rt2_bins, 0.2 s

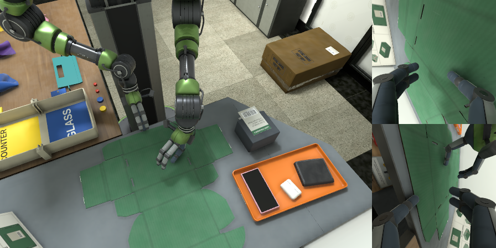R 336 -50 45, 87 4 -50, 50 2 87, 59, tips 0 -39 145, 12 38 146, -12 38 146. L 506 -2 41, 35 -61 -70, -33 62 -71, 56, tips 0 35 145, 12 -38 147, -12 -38 147. Base. Camera 861 -60 821, -52 18 -84, 34 94 0

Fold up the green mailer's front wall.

0 129 128 128 128 128 128 120 128 128 128 128 128 128 128 128 128 128 128 128 128 128 128 68 128 128 128 128 128 128 128 128 128 128 128 128
